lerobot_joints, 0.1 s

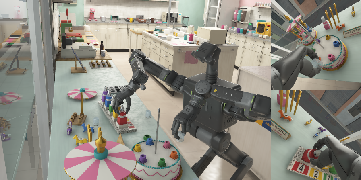R joints 137 54 -119 123 75 -76 86, 471 -234 109, 0 1 -100, 96 -28 0, 31, tips 16 22 124, 24 68 125, 6 69 125, -10 43 56, -22 42 51. L joints 136 53 -104 126 83 -82 76, 437 187 164, 0 1 -100, -100 -6 0, 26, tips 15 -27 124, 24 -67 125, 6 -68 125, -10 -43 56, -22 -41 51. Torso joints 217. Base. Camera 1181 862 724, -55 -76 -35, -82 57 5
{"right_j1.pos": 137.4, "right_j2.pos": 53.7, "right_j3.pos": -119.5, "right_j4.pos": 123.2, "right_j5.pos": 74.8, "right_j6.pos": -76.0, "right_j7.pos": 85.9, "right_grip.pos": 33, "right_thumb_x.pos": 15.9, "right_thumb_y.pos": 22.0, "right_thumb_z.pos": 124.5, "right_index_x.pos": 24.0, "right_index_y.pos": 67.8, "right_index_z.pos": 125.5, "right_middle_x.pos": 6.1, "right_middle_y.pos": 68.6, "right_middle_z.pos": 125.2, "right_ring_x.pos": -10.0, "right_ring_y.pos": 43.0, "right_ring_z.pos": 55.8, "right_little_x.pos": -21.9, "right_little_y.pos": 42.0, "right_little_z.pos": 50.7, "left_j1.pos": 136.1, "left_j2.pos": 53.0, "left_j3.pos": -104.2, "left_j4.pos": 125.6, "left_j5.pos": 83.3, "left_j6.pos": -81.5, "left_j7.pos": 75.9, "left_grip.pos": 27, "left_thumb_x.pos": 14.8, "left_thumb_y.pos": -26.7, "left_thumb_z.pos": 124.3, "left_index_x.pos": 23.9, "left_index_y.pos": -66.7, "left_index_z.pos": 125.1, "left_middle_x.pos": 5.8, "left_middle_y.pos": -68.0, "left_middle_z.pos": 125.1, "left_ring_x.pos": -9.9, "left_ring_y.pos": -43.1, "left_ring_z.pos": 55.9, "left_little_x.pos": -21.6, "left_little_y.pos": -41.4, "left_little_z.pos": 50.8, "t1.pos": 216.6, "forward.pos": 0.0, "left.pos": 0.0, "turn_left.pos": 0.0}

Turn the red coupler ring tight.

{"right_j1.pos": 136.3, "right_j2.pos": 41.7, "right_j3.pos": -120.0, "right_j4.pos": 117.5, "right_j5.pos": 81.5, "right_j6.pos": -91.9, "right_j7.pos": 115.9, "right_grip.pos": 17, "right_thumb_x.pos": 15.9, "right_thumb_y.pos": 39.9, "right_thumb_z.pos": 119.5, "right_index_x.pos": 22.6, "right_index_y.pos": 58.7, "right_index_z.pos": 123.2, "right_middle_x.pos": 5.7, "right_middle_y.pos": 59.6, "right_middle_z.pos": 122.2, "right_ring_x.pos": -9.9, "right_ring_y.pos": 42.6, "right_ring_z.pos": 55.9, "right_little_x.pos": -21.5, "right_little_y.pos": 42.0, "right_little_z.pos": 50.6, "left_j1.pos": 136.3, "left_j2.pos": 53.0, "left_j3.pos": -104.1, "left_j4.pos": 125.6, "left_j5.pos": 83.4, "left_j6.pos": -81.6, "left_j7.pos": 75.8, "left_grip.pos": 11, "left_thumb_x.pos": 15.8, "left_thumb_y.pos": -44.6, "left_thumb_z.pos": 119.4, "left_index_x.pos": 23.0, "left_index_y.pos": -58.4, "left_index_z.pos": 123.0, "left_middle_x.pos": 6.2, "left_middle_y.pos": -58.0, "left_middle_z.pos": 121.3, "left_ring_x.pos": -10.0, "left_ring_y.pos": -43.3, "left_ring_z.pos": 55.7, "left_little_x.pos": -21.1, "left_little_y.pos": -40.9, "left_little_z.pos": 51.2, "t1.pos": 215.5, "forward.pos": 0.0, "left.pos": 0.1, "turn_left.pos": 0.0}
